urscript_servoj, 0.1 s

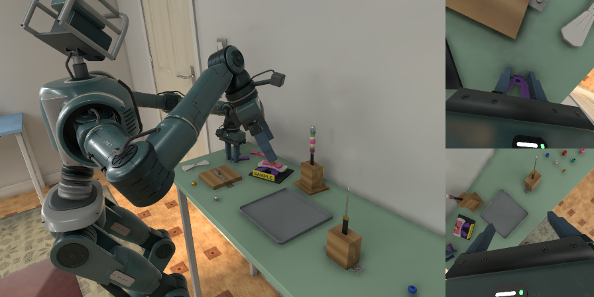R joints 92 80 -64 118 -98 103 59, 417 -403 1052, 37 -17 -91, -42 -91 0, 110. L joints 69 22 -77 79 -106 92 -104, 502 90 794, -7 -2 -100, -36 93 1, 35. Torso joints 329. Base. Camera 110 -996 1337, 28 87 -39, 94 -34 -8
servoj([1.6043, 1.3952, -1.1203, 2.0549, -1.7176, 1.7909, 1.0244]) # right
rq_move(0) # right
servoj([1.2050, 0.3841, -1.3406, 1.3775, -1.8520, 1.6124, -1.8164]) # left
rq_move(174) # left
set_torso([0.329])
set_base([0.000, 0.000, 0.0000])

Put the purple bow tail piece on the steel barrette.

servoj([1.2058, 0.3839, -1.3415, 1.3772, -1.8516, 1.6125, -1.8238]) # left
rq_move(251) # left
set_base([0.000, 0.000, 0.0001])
